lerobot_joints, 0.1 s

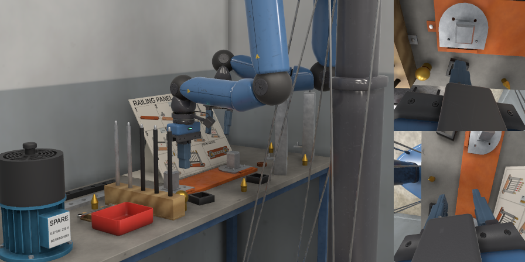R joints -29 -7 111 17 -100 -75, 334 0 176, -9 28 -95, 95 30 0, 49. L joints -8 -17 109 0 -92 1, 329 179 103, 0 0 -100, -12 -99 0, 0. Torso joints 765. Base. Camera -696 1489 483, 59 -79 -17, -80 -60 -1
{"right_j1.pos": -29.3, "right_j2.pos": -6.5, "right_j3.pos": 111.4, "right_j4.pos": 17.2, "right_j5.pos": -100.5, "right_j6.pos": -74.6, "right_grip.pos": 52, "left_j1.pos": -8.3, "left_j2.pos": -16.7, "left_j3.pos": 109.0, "left_j4.pos": 0.1, "left_j5.pos": -92.1, "left_j6.pos": 1.4, "left_grip.pos": 0, "t1.pos": 764.8, "forward.pos": 0.0, "left.pos": 0.0, "turn_left.pos": 0.0}

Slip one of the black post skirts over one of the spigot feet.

{"right_j1.pos": -29.3, "right_j2.pos": -6.6, "right_j3.pos": 111.5, "right_j4.pos": 17.1, "right_j5.pos": -100.5, "right_j6.pos": -74.5, "right_grip.pos": 52, "left_j1.pos": -8.8, "left_j2.pos": -19.1, "left_j3.pos": 109.3, "left_j4.pos": 0.1, "left_j5.pos": -90.1, "left_j6.pos": -0.1, "left_grip.pos": 43, "t1.pos": 764.8, "forward.pos": -0.2, "left.pos": 0.0, "turn_left.pos": 0.0}
